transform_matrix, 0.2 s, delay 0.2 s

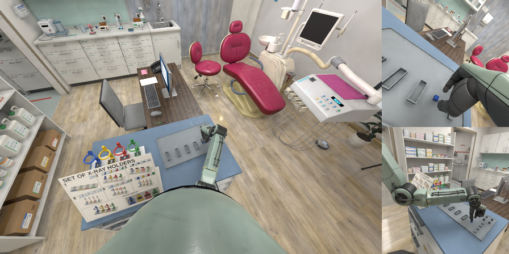R 688 -84 56, -1 0 -100, 94 35 0, 13, tips 19 34 149, 20 79 150, 8 53 89, -13 49 79. Base. Camera 107 2 895, 64 2 -77, 3 -100 0
matrix: -0.350 0.937 -0.005 0.688 0.937 0.350 0.001 -0.084 0.003 -0.004 -1.000 0.056; gripper: 0.013; thumb: 0.019 0.034 0.149; index: 0.020 0.079 0.150; middle: 0.008 0.053 0.089; ring: -0.013 0.049 0.079
base: 0.000 0.000 0.000

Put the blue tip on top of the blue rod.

matrix: -0.336 0.942 -0.001 0.686 0.942 0.336 -0.003 -0.079 -0.002 -0.001 -1.000 0.044; middle: 0.008 0.052 0.089; ring: -0.013 0.048 0.079
